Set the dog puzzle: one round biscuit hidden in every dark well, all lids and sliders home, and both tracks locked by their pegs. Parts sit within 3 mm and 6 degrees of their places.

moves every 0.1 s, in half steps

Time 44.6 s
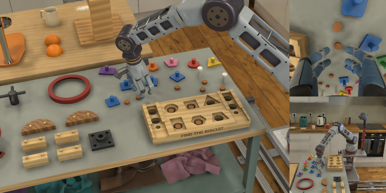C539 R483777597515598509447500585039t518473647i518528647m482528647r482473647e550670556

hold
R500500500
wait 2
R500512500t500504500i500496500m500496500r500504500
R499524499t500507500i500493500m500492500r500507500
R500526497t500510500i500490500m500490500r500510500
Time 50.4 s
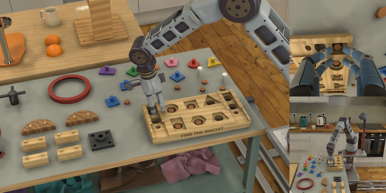C539 R497773567517598504479500598025t518480646i518521646m482520647r482480647e559655542

R500490500t500494500i500505500m500506500r500494500
R497482503t500493500i500506500m500507500r500493500
R488478510i500505500
R477480522
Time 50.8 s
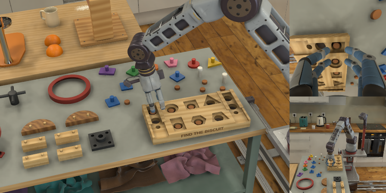C539 R495770568517598504479500598038t518473646i518527647m482527647r482473647e560654542

R455488540
R440496556
R426502568
R425502569
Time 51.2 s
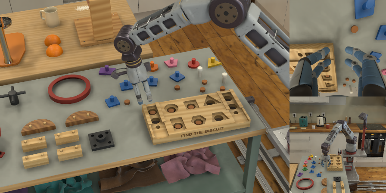C539 R482769579517598503479500598039t518472646i518527647m482527647r482473647e553663547

R431510562
R445518550
R464532530
R481540515
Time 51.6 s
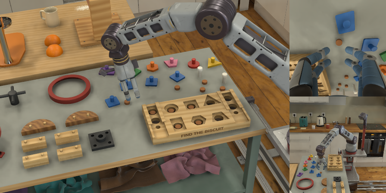C539 R473774588518598503479500598039t518472646i518527647m482527647r482473647e544676554

R495534506
R497522503
hold
R500504500
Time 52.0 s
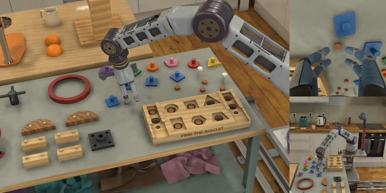C539 R472777589517598504479500598039t518472646i518527647m482527647r482473647e543679554

hold
hold
hold
R500510500t500501500i500498500m500498500r500502500
R500522500t500505500i500495500m500495500r500505500
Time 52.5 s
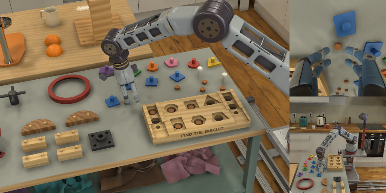C539 R472779589517598504479500598037t518473646i518526647m482526647r482474647e543679554

R500526500t500508500i500492500m500492500r500509500
R500520500t500510500i500490500m500490500r500510500
R500510500t500510500i500489500m500490500r500510500
R500504500t500503500i500495499m500495499r500505499
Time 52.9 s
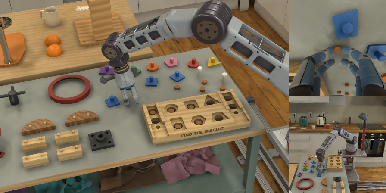C539 R472782589517598504479500598018t518483647i518517647m482516647r482485647e542680555

Rt500505498i500491497m500491497r500509497
Rt500508496i500486494m500489495r500511495
Ri500488495
Rt500508497i500489496m500495498r500505498
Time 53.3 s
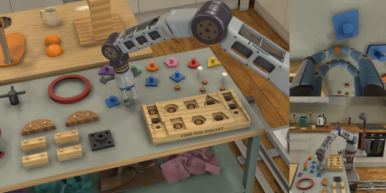C539 R472782589517598504479500598016t518484646i518516646m482507643r482493643e542680555

R500498500t500504499i500495499m500503502r500497502
R500492500
R503480497
R509460487500504500500i500494498
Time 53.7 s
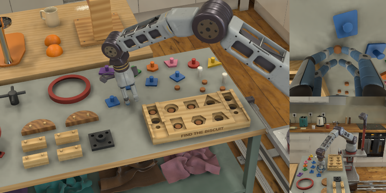C539 R473780588517598504479500598017t518484646i518517647m482509645r482491645e542679555

R520442472500508500500
R537442452500514500500
R551452433500518500500
R562472419499522499500
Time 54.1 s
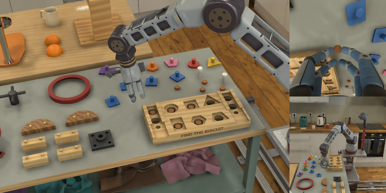C539 R481769577517599502490500599017t518484646i518517646m482510645r482491645e549667549

R566488414499524499500t500505498i500492497m500499499r500501499
R566498411499526499500t500504499i500493498m500501500r500499500
R565500413500524500500t500505499i500492498m500499500r500501500
R557502424500520500500t500506498i500491497m500498499r500502499
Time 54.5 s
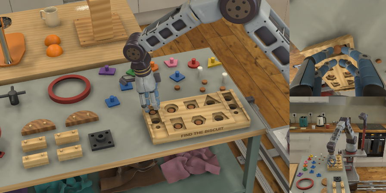C539 R494768560517599499507499600017t518483647i518516647m482509644r482491644e559655540

R545504440499516499500t500505498i500494498m500501500r500499500
R527510462499512499500m500501500r500499500
R515514481
R505512494t500504499
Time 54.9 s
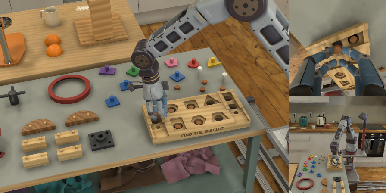C539 R500770553517598498514500599017t518484646i518517647m482509644r482491644e563651537

R501506499
hold
hold
R500500500
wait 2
R501508501
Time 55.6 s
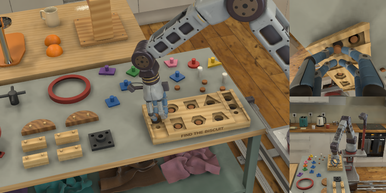C539 R500771553517598498513500599017t518483647i518516647m482509644r482491644e562651537

R501514501
R500516503
R499510501
R500506500
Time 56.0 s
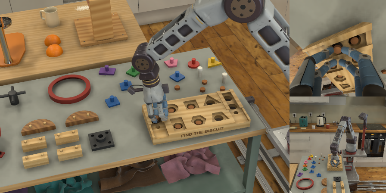C539 R500774553517598498513500599017t518483647i518516647m482509644r482491644e561652537

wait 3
Rt500502499i500497499
Rt500499500i500499500
Ri500501500
Rm500501500r500499500
Rt500499500i500501500m500502500r500498500
